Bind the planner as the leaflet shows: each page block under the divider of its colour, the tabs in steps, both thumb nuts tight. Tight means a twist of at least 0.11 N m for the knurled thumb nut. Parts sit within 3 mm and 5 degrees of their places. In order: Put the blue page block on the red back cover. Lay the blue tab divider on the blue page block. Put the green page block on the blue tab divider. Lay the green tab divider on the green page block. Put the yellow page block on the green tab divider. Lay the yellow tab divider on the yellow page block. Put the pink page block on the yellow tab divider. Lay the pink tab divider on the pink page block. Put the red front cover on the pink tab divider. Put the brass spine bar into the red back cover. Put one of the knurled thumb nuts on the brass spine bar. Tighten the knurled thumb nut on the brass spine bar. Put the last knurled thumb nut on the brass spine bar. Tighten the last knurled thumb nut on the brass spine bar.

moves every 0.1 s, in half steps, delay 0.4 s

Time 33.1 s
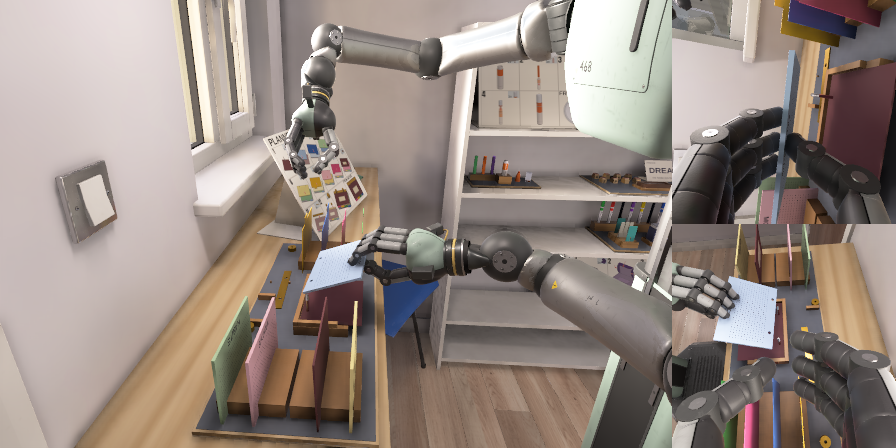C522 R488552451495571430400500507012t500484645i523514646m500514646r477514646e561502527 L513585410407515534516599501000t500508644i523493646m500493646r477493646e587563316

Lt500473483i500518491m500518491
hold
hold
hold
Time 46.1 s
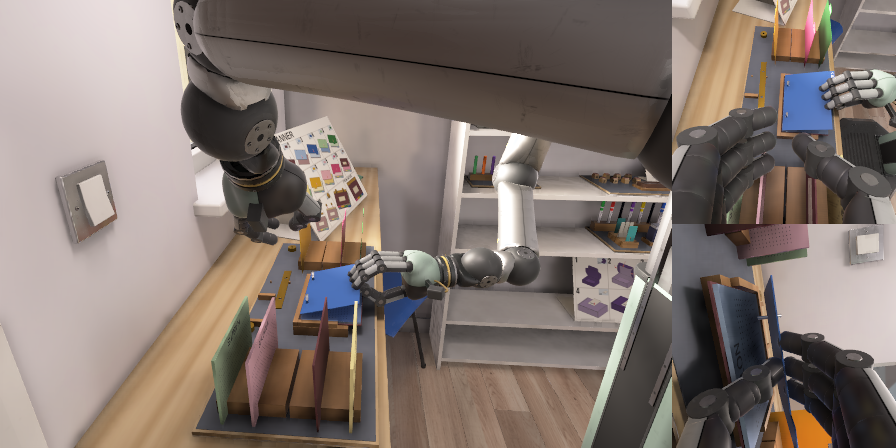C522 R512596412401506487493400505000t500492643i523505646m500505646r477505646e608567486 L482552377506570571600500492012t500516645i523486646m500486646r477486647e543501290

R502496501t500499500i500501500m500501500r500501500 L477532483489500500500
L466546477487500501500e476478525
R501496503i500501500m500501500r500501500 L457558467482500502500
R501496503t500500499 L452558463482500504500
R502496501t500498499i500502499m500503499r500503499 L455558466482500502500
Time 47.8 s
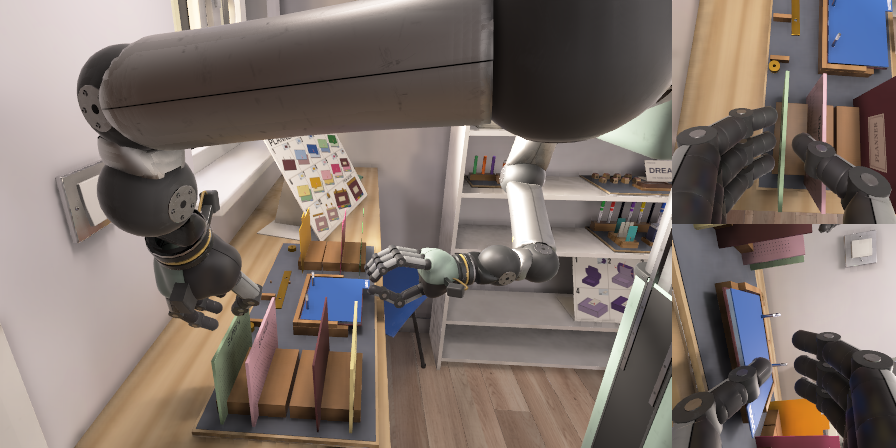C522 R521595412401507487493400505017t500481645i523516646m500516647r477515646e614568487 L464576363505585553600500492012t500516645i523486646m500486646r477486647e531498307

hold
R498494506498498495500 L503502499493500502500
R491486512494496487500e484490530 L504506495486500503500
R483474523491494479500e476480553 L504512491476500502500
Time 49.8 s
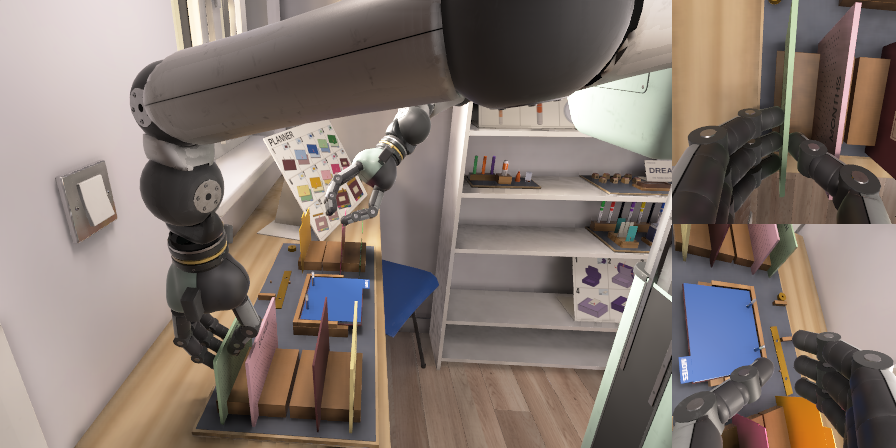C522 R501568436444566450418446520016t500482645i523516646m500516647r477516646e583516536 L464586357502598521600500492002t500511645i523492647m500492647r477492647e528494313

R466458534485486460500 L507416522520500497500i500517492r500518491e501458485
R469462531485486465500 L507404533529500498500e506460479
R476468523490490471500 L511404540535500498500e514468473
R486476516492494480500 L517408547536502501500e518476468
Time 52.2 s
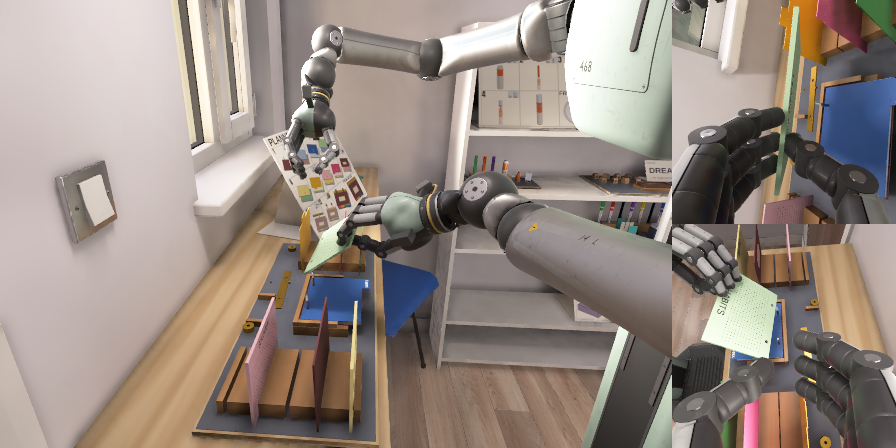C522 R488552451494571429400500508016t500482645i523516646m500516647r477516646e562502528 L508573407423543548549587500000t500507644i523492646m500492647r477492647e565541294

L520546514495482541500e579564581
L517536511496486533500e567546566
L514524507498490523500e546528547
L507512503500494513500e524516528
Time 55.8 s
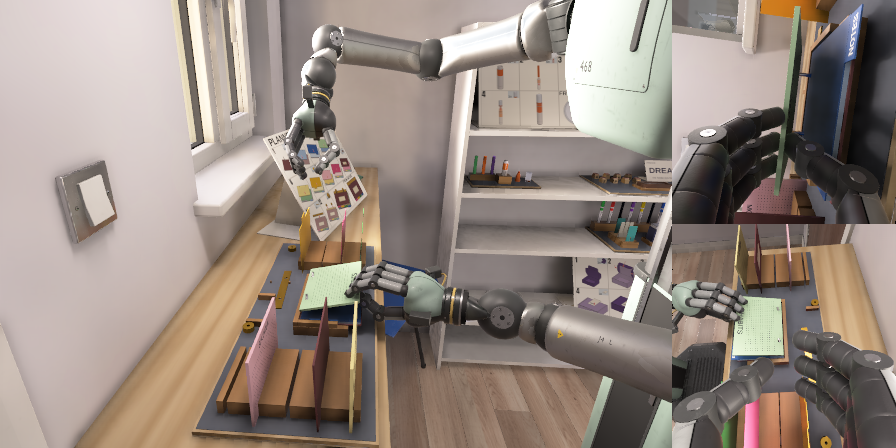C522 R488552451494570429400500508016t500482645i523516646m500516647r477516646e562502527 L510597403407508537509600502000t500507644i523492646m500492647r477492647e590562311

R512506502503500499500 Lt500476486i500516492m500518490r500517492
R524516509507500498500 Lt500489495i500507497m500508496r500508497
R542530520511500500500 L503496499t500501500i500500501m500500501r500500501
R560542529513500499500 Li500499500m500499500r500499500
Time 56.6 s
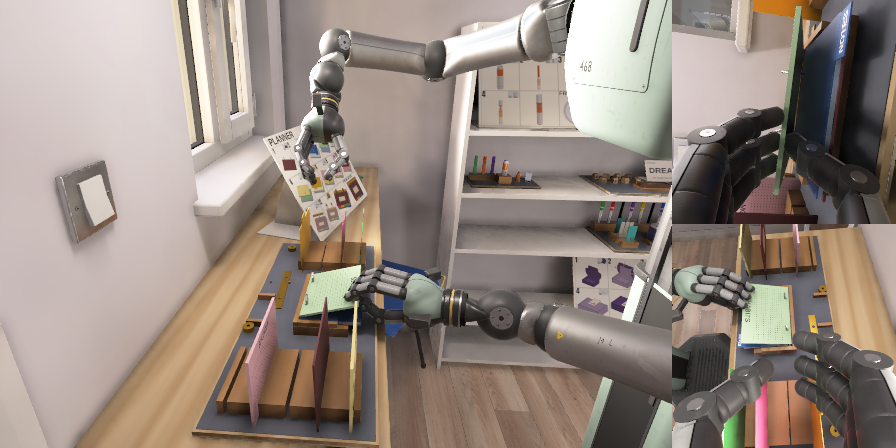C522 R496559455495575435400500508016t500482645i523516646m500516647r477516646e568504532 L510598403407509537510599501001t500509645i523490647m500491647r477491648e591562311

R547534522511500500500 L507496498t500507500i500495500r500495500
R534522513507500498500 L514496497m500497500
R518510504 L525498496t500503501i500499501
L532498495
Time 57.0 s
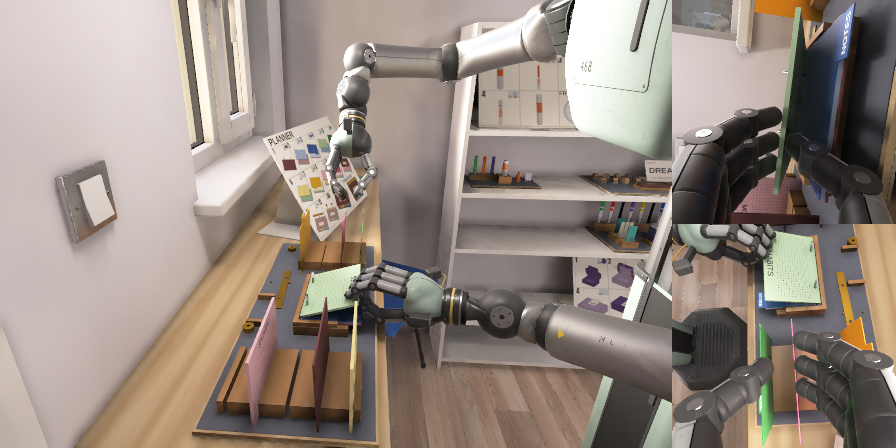C522 R511570464495583445400500508016t500482645i523516646m500516647r477516646e579504538 L511597403407509537510599501005t500511644i523488646m500489646r477489646e590562311

L537498492
L539498493e511500493
L529498496
L518500498
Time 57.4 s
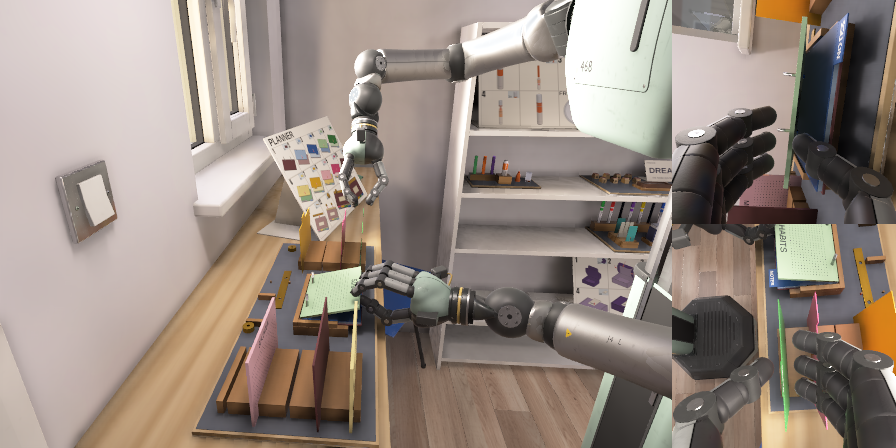C522 R515574466496585447400500508016t500482645i523516646m500516647r477516646e582504540 L515597403407509537510599501013t500517645i523485647m500486646r477485647e593562310

L510500497
hold
hold
R501504496506500500500 L496492494502502494500
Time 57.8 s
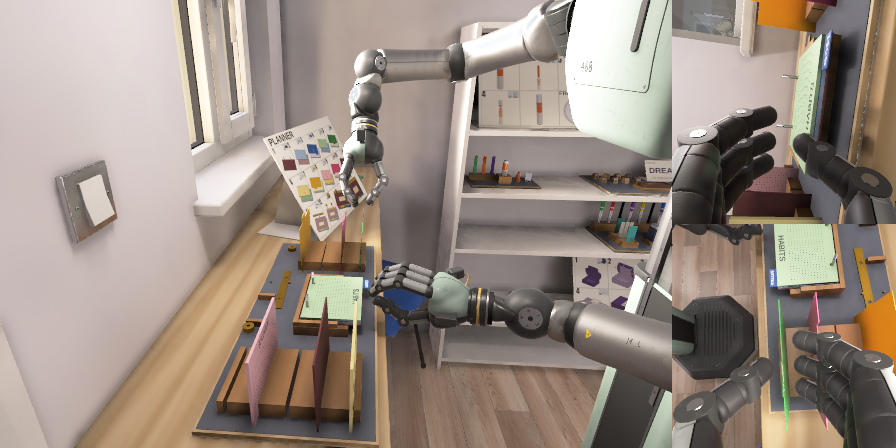C522 R515574466496585447400500508016t500482645i523516646m500516647r477516646e582505540 L521597403407509537510599501013t500517645i523485647m500486646r477485647e595563309

R502510494515500499500 L489482489503504486500
R502520490526500499500e458496480 L477470483505506476500
R500528487533500497500e447484476 L468462477506510466500
R499532485535500498500e437482468 L463452473509512459500
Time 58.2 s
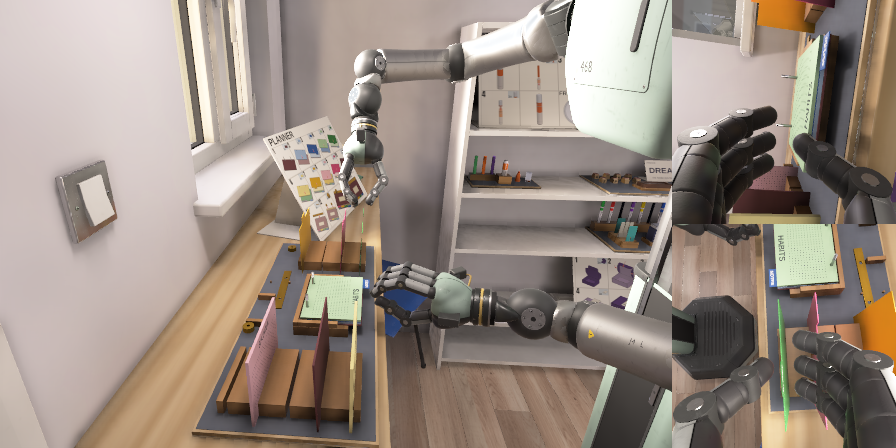C522 R515574466496586448400500508016t500482645i523516646m500516647r477516646e581505539 L521597402408510537512599502013t500517645i523485647m500486646r477485647e595562308

R500534487531500497500e441490465 L461446473508514456500
R503528493522500498500e459492474 L462446475508514456500
R503522497513500500500m500499500e475496482 L464450476507514460500
R503514499506500502500t500503500i500497500m500496500r500497500 L467456479506514462500e432384442
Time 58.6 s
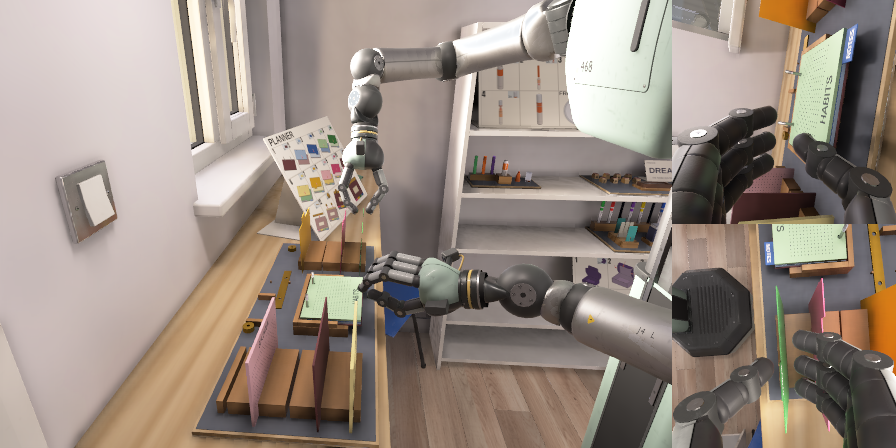C522 R515580464498595468400500508016t500482645i523516646m500516647r477516646e571502534 L515589398415530543535594505013t500517645i523485647m500486646r477485647e587552295

R504510500t500504500i500496500m500495500r500496500 L466456477506512462500e427380456
R502506501t500504500i500496500m500495500 L467460475505512459500e438394472
Rt500504500i500496500m500494500r500496500 L461458473506514455500e447412487
Rt500504500i500496500m500494500r500496500 L454452468506514451500
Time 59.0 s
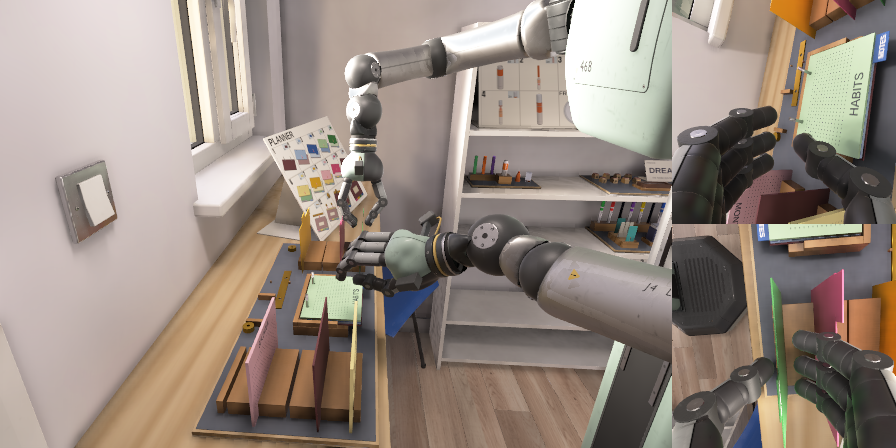C522 R515586463498598479400500508015t500483645i523516646m500515647r477515646e565502530 L506579393432550553562578506013t500517645i523485647m500486646r477485647e574530279

R503496499t500504500i500496500m500494499r500496500 L454452468506512451500
R503492499t500504500i500495500r500496500 L454448470506514449500
R503482499t500504500i500495500m500497500r500496500e494480500 L453448472506514449500
R503466499498500499500t500499500i500495500m500499500r500496500e496464505 L455448472507514452500
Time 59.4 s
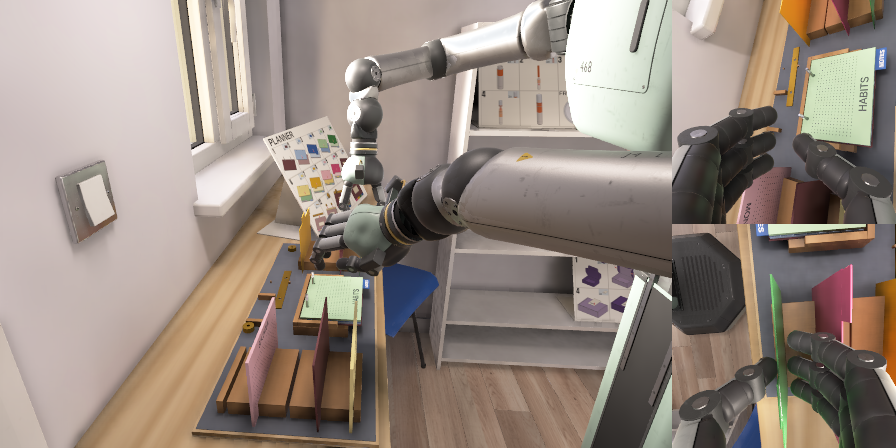C522 R515587463498598479400500508004t500487645i523511646m500509647r477511646e565502530 L498570387454565561583556503013t500517645i523485647m500486646r477485647e563511275

R501444496491500501500t500511495i500495498m500493497r500495498e505466510 L460452476508512456500
R503422493482500502500t500522487i500490494m500487493r500490494e516460519 L463458480506510462500
R503406486472500500500t500530481i500487492m500484491r500487492e531458526 L477470487504508472500
R503396480465500502500t500527482e538466529 L486478493503506482500e467472532
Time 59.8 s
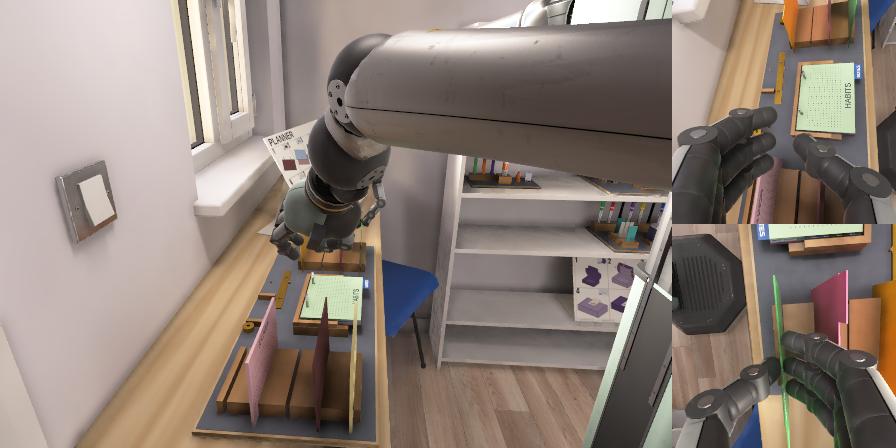C522 R515583463498598479400500508000t500489645i523506647m500506647r477507647e565498531 L488559381485572567597523497013t500517645i523485647m500486646r477485647e553503280

R501404475466498506500t500527483i500487494m500483492r500486494e538480525 L495490496
R497416467468498512500i500486493e535496520
R492444452475498521500e527510512
R486474441484498530500
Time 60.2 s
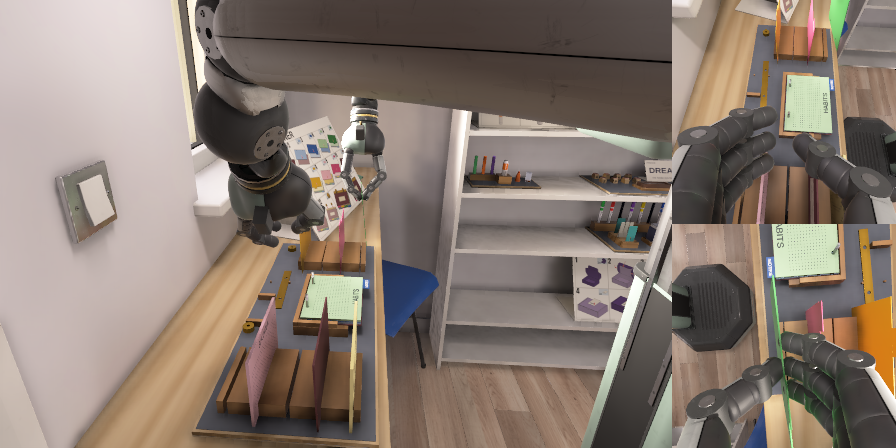C522 R515564459497592461400500508000t500492643i523505645m500505646r477505645e572490537 L482552377506571571600500492013t500517645i523485647m500486646r477485647e543497288

R481502431494498538500
R479518424500500545500
R480524422503502548500
R482528423503502548500
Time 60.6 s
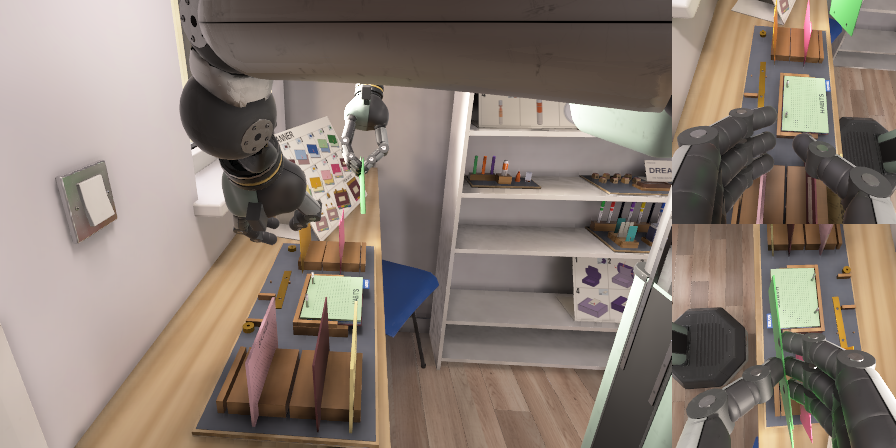C522 R512551449484582445401486508000t500492643i523505645m500505646r477505646e578490540 L482552377506571570600500491013t500517645i523485647m500486646r477485647e543495289

R485532426505502549500e476554478
R492532437506504547500e485560477
R501536451507508545500e501572479
R509540465508512541500e520590480
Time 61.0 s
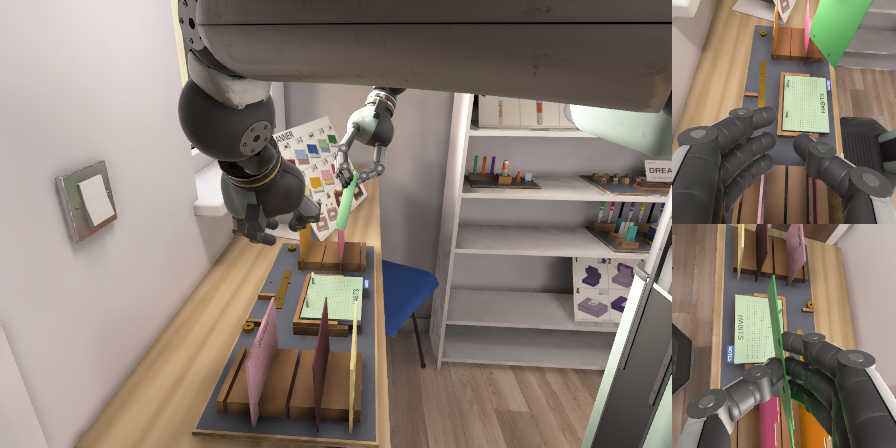C522 R507556433457573446412453507000t500492643i523505645m500505646r477505646e574499537 L482552377506571570600500491013t500517645i523485647m500486646r477485647e543496289

R515538478508514535500e534600477 L504498501
R518536487508514529500e541602470
R516534491507514526500e543602460
R514536492507514526500e544606446
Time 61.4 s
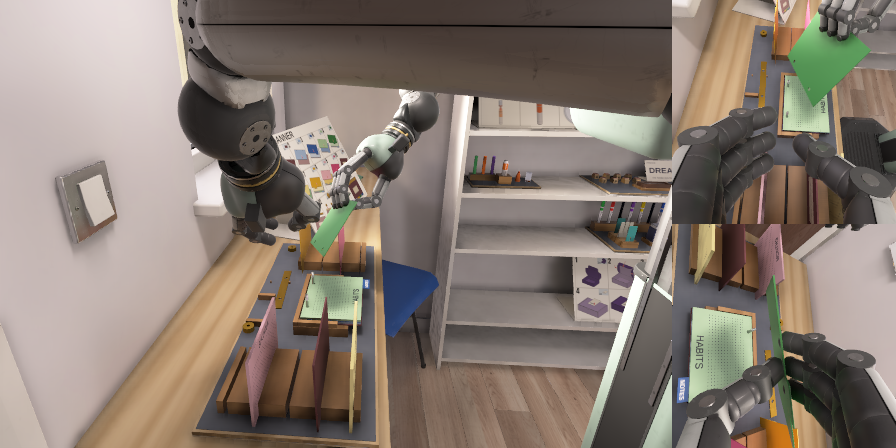C522 R505563421434558452432427507000t500492643i523505645m500505646r477505646e574514532 L482552377506571571600500491013t500517645i523485647m500486646r477485647e543496289

R515542493508514529500t500526484m500482490r500486492e550612429
R518546492512516532500e559612417
R521550489512520537500e558602408
R525556486512522541500
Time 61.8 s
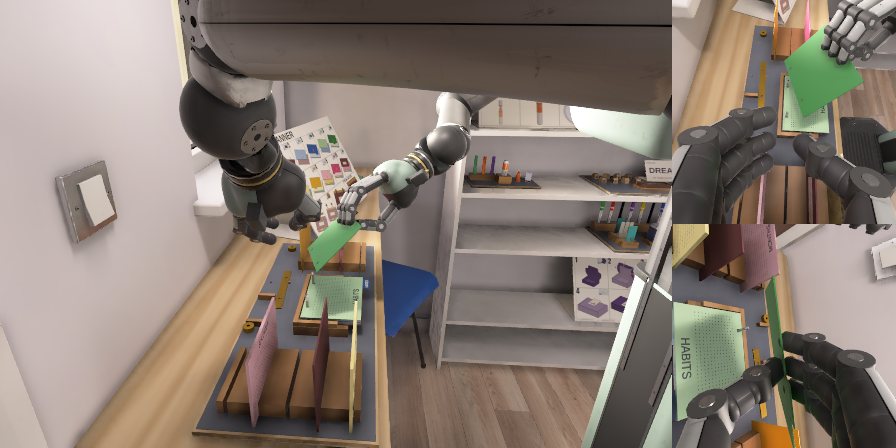C522 R508570418420546461448415508000t500492643i523505645m500505646r477505646e583535524 L482552377506571570600500491013t500517645i523485647m500486646r477485647e543496289

R525556484514520542500
R523552483513518539500e551558408
R518540485510516529500e552546423
R514526492508512520500e538528444
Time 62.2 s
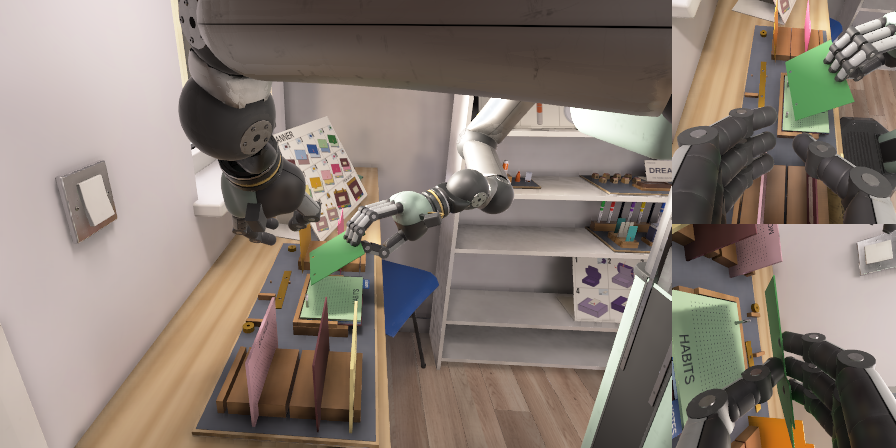C522 R511580416407526475472404506000t500492643i523505645m500505646r477505645e594556506 L482552377506571571600500491013t500517645i523485647m500486646r477485647e543496289

R510514497504506512500e520514469
R504506500
hold
hold
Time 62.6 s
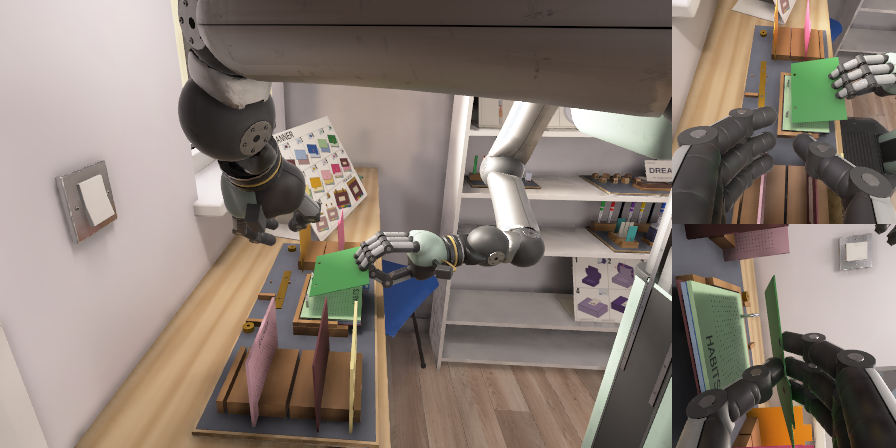C522 R515588413401505486495400500000t500492643i523505645m500505646r477505645e604566491 L482552377506571571600500491013t500517645i523485647m500486646r477485647e543496289

hold
hold
hold
R503500503 L505498504
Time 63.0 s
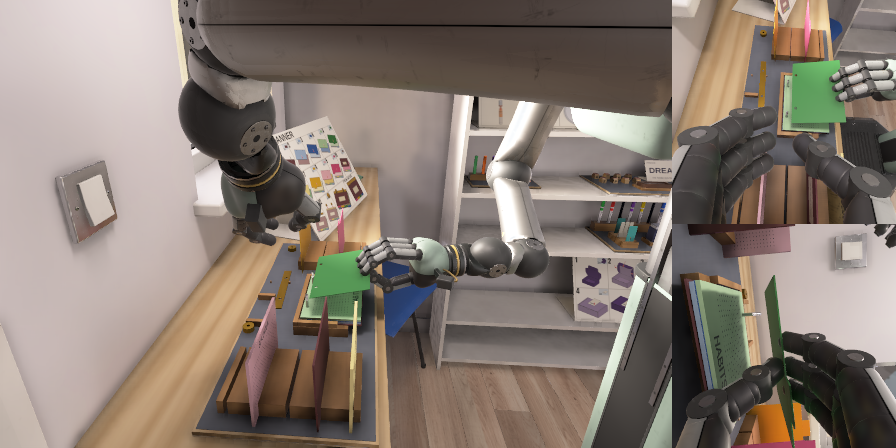C522 R515589413401503487497400500000t500492643i523505645m500505646r477505645e605566489 L482552377506571571600500491013t500517645i523485647m500486646r477485647e543496289

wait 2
R501498503
R497500501
R492504499497500501500e505504491
R485508499497500503500e509506486
R484510498497500503500e507506486
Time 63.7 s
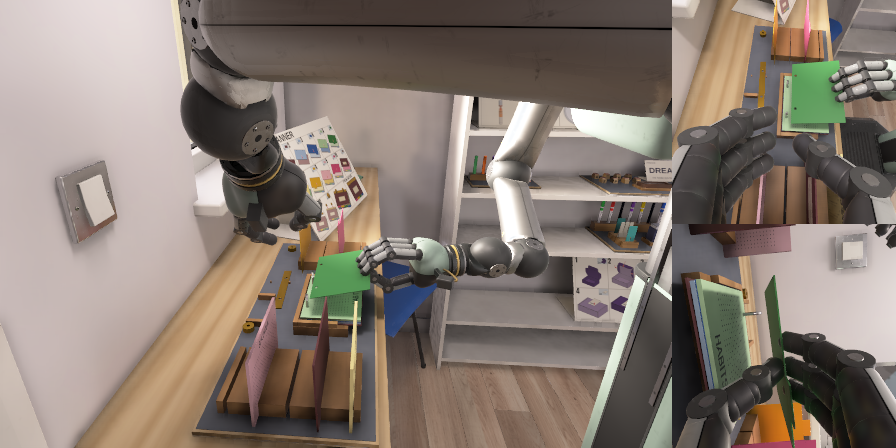C522 R515590413401503487497400500000t500492643i523505645m500505646r477505645e605566489 L482552377506571571600500491013t500517645i523485647m500486646r477485647e543496289

R488508498
R496508500
R501508503
R502508501
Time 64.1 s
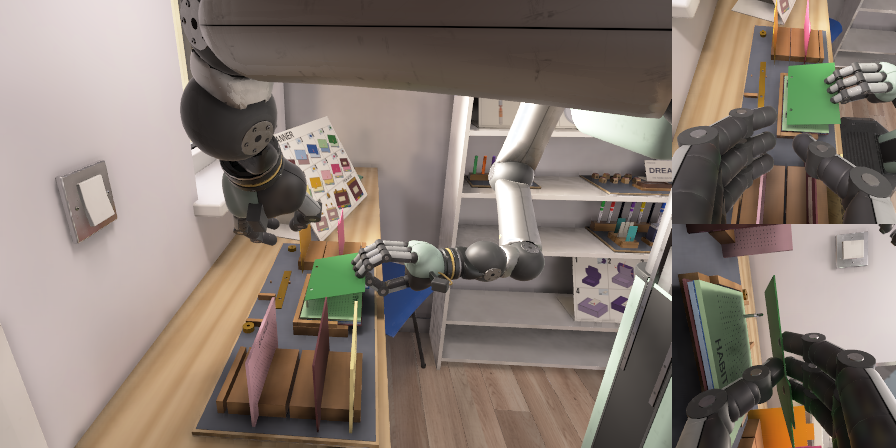C522 R512591413401502487498400502000t500492643i523505645m500505646r477505645e607567487 L482552377506571571600500491013t500517645i523485647m500486646r477485647e543496289

R502506501
R501504503
R501506503499500497500
R501506503500500494500t500525485m500481490r500487494
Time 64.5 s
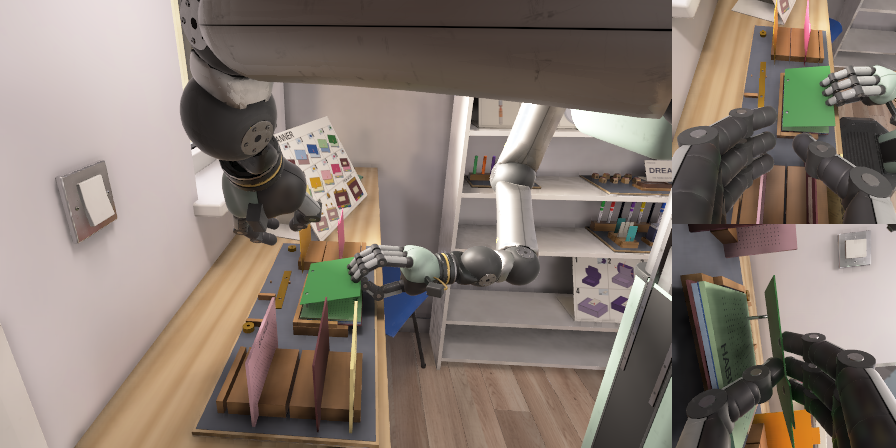C522 R511593412401502487498400502000t500492643i523505645m500505646r477505645e607567486 L482552377506571571600500491013t500517645i523485647m500486646r477485647e543496289

R501504503500500494500
R502502501498500495500
R502500501500500496500
R501500503501500498500
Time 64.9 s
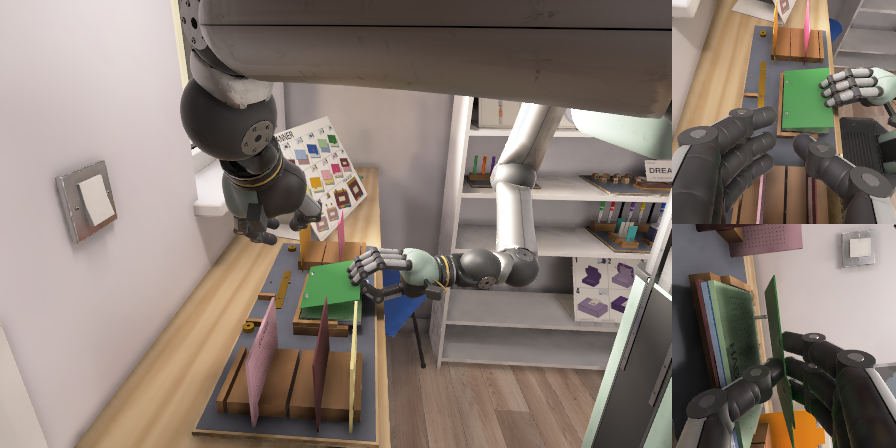C522 R511595413401504487496400502000t500492643i523505645m500505646r477505645e607567486 L482552377506571571600500491013t500517645i523485647m500486646r477485647e543496289

R501498503
hold
Rt500520489i500490495m500485492r500490495 L504498501
Rt500507497i500496499m500495498r500496499 L510506495498500499500
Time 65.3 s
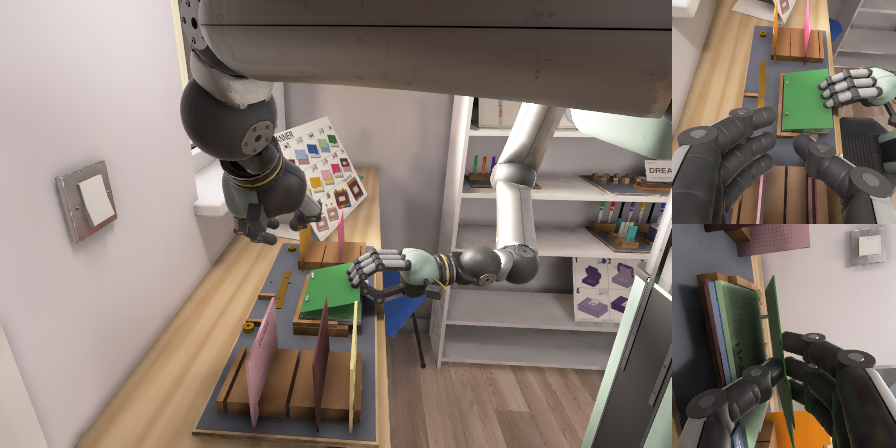C522 R511596412401507487493400502000t500492643i523505645m500505646r477505646e607567486 L482552377506571571600500491013t500517645i523485647m500486646r477485647e543496289

Rt500499500i500501500m500501500r500501500 L521516489496500500500
L539532476491498501500
R502496501m500501500r500501500 L551546466487498501500
R502494501t500500499i500501500r500501500 L563558457482500502500
Rt500498500i500503500m500502500r500503500 L565560456482500502500
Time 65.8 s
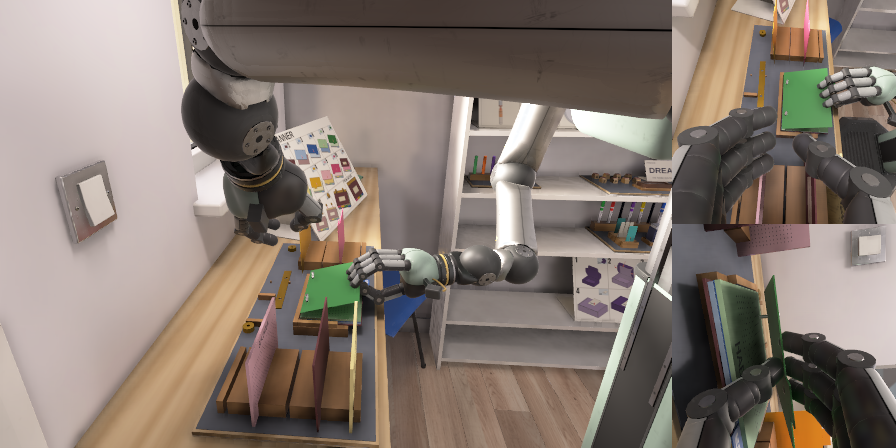C522 R511595413401507487493400502000t500492644i523506646m500505646r477505646e607567486 L483553376506571570600500491013t500517645i523485647m500486646r477485647e544497287

R501496503t500492500i500508500m500509500r500508500 L565560458483500500500
R503496503t500490501i500508500m500510500 L559554462485500501500
R508496501t500493501m500507500 L543538471489500500500
R515496501r500503501 L528524483493500502500
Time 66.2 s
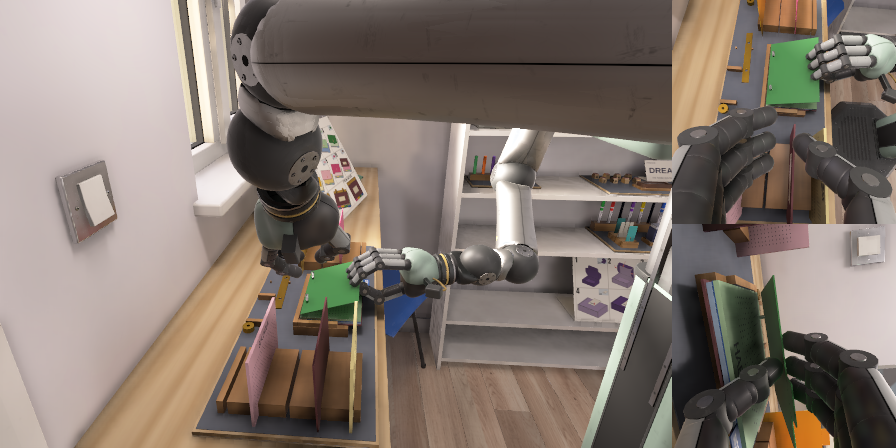C522 R511595412401507487493400502000t500490644i523507646m500507647r477507646e607567487 L494564368505579562600500492013t500517645i523485647m500486646r477485647e552499280

R523498500 L513512494496500500500
R534498500
R539498498 L501496503
R537500497
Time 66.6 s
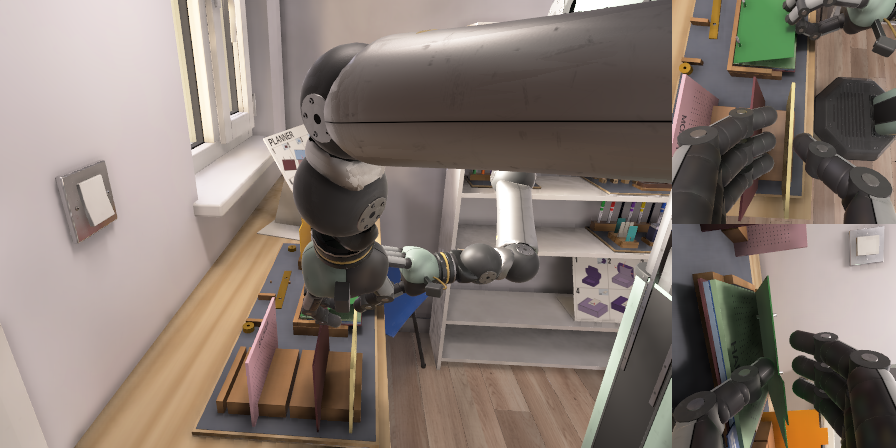C522 R512594412401507487493400502016t500482644i523515646m500516647r477514646e608567487 L505575360504584554600500493013t500517645i523485647m500486646r477485647e559500275

R529498498
R519498501
R510500502e497500501
Rt500501500e494500500
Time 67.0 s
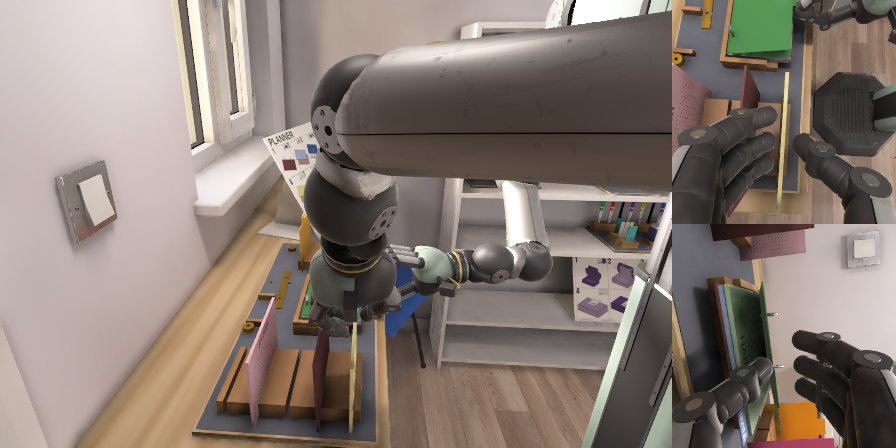C522 R519594412401507487493400502016t500481645i523516646m500516647r477516647e612568487 L506576360504585553600500493013t500517645i523485647m500486646r477485647e559500275

hold
hold
R498492506498498495500 L503502497493500502500
R493484514493496489500 L503508493487500501500
